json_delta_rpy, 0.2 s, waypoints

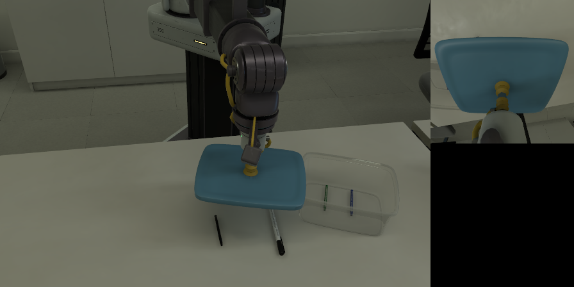R 561 538 124, 0 -1 -100, 67 -74 0, 0. Camera 1041 811 590, -65 -47 -60, -59 81 1

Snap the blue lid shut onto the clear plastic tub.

{"arm": {"position": {"x": -44.5, "y": 44.1, "z": -1.1}, "rotation": {"roll": 0.4, "pitch": 0.2, "yaw": -3.0}}}
